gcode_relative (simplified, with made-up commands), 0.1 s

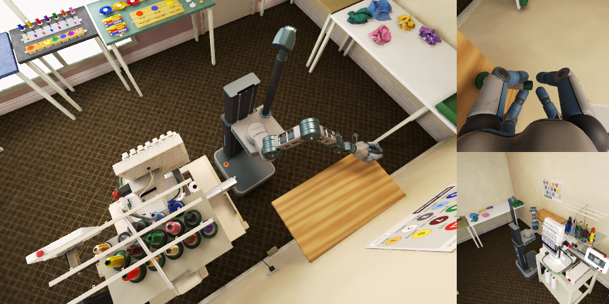R 599 485 114, 63 76 -17, 62 -36 69, 28, tips 0 -25 158, 22 0 158, 0 22 158, -26 0 159. Base. Camera 525 -544 1338, -31 21 -93, 54 84 1

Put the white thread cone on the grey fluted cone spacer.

G91 G1 X0.0 Y0.0 Z0.0 A0.0 B0.0 C0.0 S22.0
M100 (thumb) 0.0 4.1 -1.6
M100 (index) -5.4 0.0 -2.6
M100 (middle) 0.0 -5.8 -2.6
M100 (ring) 6.0 0.0 -3.3
